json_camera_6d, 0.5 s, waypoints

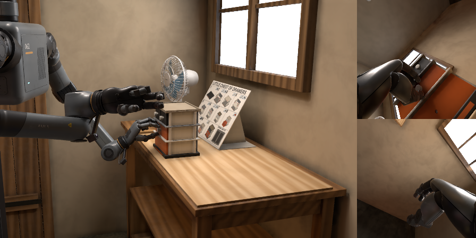R -76 -34 931, 52 7 -85, 83 -25 50, 50, tips 17 14 124, 27 80 125, 6 80 125, -13 40 67. L -97 48 1675, 95 -6 30, -8 90 44, 23, tips 17 -27 123, 25 -67 125, 6 -67 125, -13 -40 67. Base. Camera 1262, 1 -98 -21
{"right": {"position": [-0.076, -0.034, 0.931], "rotation": [0.179, 0.966, 0.185, 0.832, -0.249, 0.495], "gripper": 0.050, "thumb": [0.017, 0.014, 0.124], "index": [0.027, 0.080, 0.125], "middle": [0.006, 0.080, 0.125], "ring": [-0.013, 0.040, 0.067]}, "left": {"position": [-0.097, 0.048, 1.675], "rotation": [0.292, 0.441, -0.849, -0.084, 0.896, 0.436], "gripper": 0.023, "thumb": [0.017, -0.027, 0.123], "index": [0.025, -0.067, 0.125], "middle": [0.006, -0.067, 0.125], "ring": [-0.013, -0.040, 0.067]}, "base": [0.000, 0.000, 0.000]}

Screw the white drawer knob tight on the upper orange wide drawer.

{"right": {"position": [-0.076, -0.034, 0.931], "rotation": [0.180, 0.966, 0.184, 0.832, -0.249, 0.495], "gripper": 0.049, "thumb": [0.017, 0.014, 0.124], "index": [0.027, 0.080, 0.125], "middle": [0.006, 0.080, 0.125], "ring": [-0.013, 0.040, 0.067]}, "left": {"position": [-0.095, 0.049, 1.676], "rotation": [0.296, 0.433, -0.851, -0.084, 0.900, 0.428], "gripper": 0.014, "thumb": [0.017, -0.032, 0.123], "index": [0.024, -0.061, 0.125], "middle": [0.006, -0.062, 0.125], "ring": [-0.013, -0.040, 0.066]}, "base": [0.000, 0.000, 0.000]}
